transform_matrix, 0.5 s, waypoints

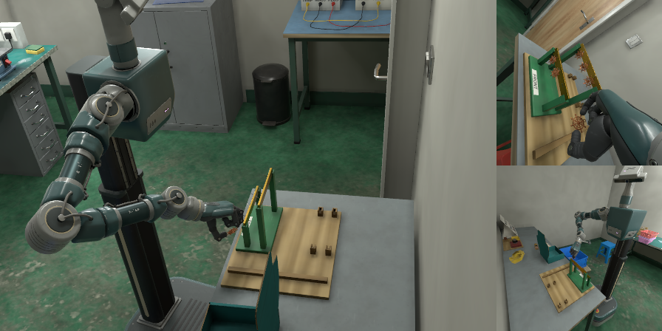R 374 -114 915, 39 2 -92, 49 84 22, 19, tips 17 23 107, 17 69 108, 6 45 63, -10 43 56, -22 42 51. Base. Camera 956 -1072 1938, -38 72 -58, 91 40 -10
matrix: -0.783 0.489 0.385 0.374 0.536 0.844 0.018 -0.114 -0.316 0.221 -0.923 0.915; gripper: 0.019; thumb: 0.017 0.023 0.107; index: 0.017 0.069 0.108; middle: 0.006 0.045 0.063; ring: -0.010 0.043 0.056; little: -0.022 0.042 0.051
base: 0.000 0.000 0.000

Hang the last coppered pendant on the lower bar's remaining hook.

matrix: -0.598 0.304 0.741 0.336 0.555 0.825 0.109 -0.062 -0.579 0.476 -0.662 0.913; gripper: 0.004; thumb: 0.017 0.028 0.105; index: 0.018 0.062 0.105; ring: -0.011 0.043 0.056
